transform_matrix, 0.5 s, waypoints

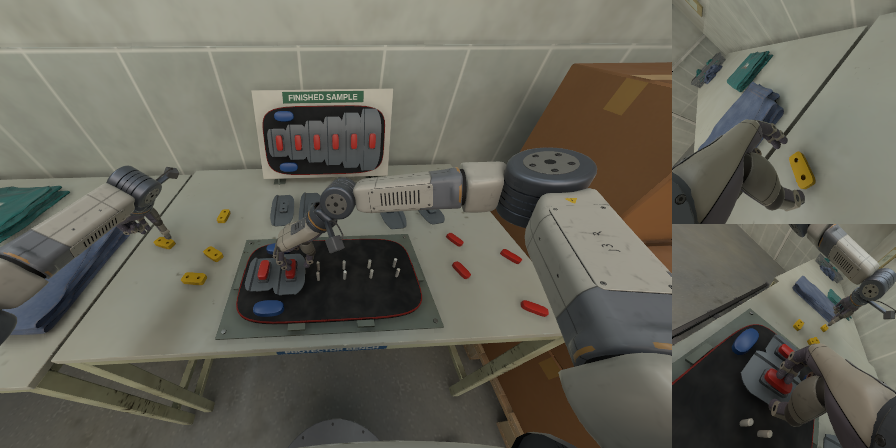R 477 70 71, 1 3 -100, -2 100 3, 30, tips 15 23 125, 24 68 124, 6 67 124, -10 41 65, -21 40 59. L 631 500 59, 1 -1 -100, -38 -92 0, 72, tips 15 -3 124, 24 -90 126, 7 -90 125, -10 -40 66, -22 -40 59. Base. Head -4 44. Camera 128 -6 539, 72 -5 -69, -7 -100 0
right matrix: -1.000 -0.018 0.009 0.477 -0.018 0.999 0.032 0.070 -0.010 0.032 -0.999 0.071; gripper: 0.030; thumb: 0.015 0.023 0.125; index: 0.024 0.068 0.124; middle: 0.006 0.067 0.124; ring: -0.010 0.041 0.065; little: -0.021 0.040 0.059
left matrix: 0.925 -0.380 0.007 0.631 -0.380 -0.925 -0.005 0.500 0.008 0.002 -1.000 0.059; gripper: 0.072; thumb: 0.015 -0.003 0.124; index: 0.024 -0.090 0.126; middle: 0.007 -0.090 0.125; ring: -0.010 -0.040 0.066; little: -0.022 -0.040 0.059
base: 0.000 0.000 0.000
head: -0.070 0.768

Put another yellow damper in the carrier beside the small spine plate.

right matrix: -1.000 -0.019 0.001 0.477 -0.019 1.000 0.004 0.066 -0.002 0.004 -1.000 0.046; gripper: 0.035; index: 0.024 0.072 0.126; middle: 0.006 0.074 0.126; ring: -0.010 0.040 0.066; little: -0.021 0.039 0.059
left matrix: 0.925 -0.381 0.004 0.634 -0.380 -0.925 -0.006 0.500 0.006 0.004 -1.000 0.057; thumb: 0.015 -0.004 0.124; index: 0.024 -0.090 0.125; middle: 0.007 -0.091 0.125; little: -0.021 -0.040 0.058
head: -0.068 0.768
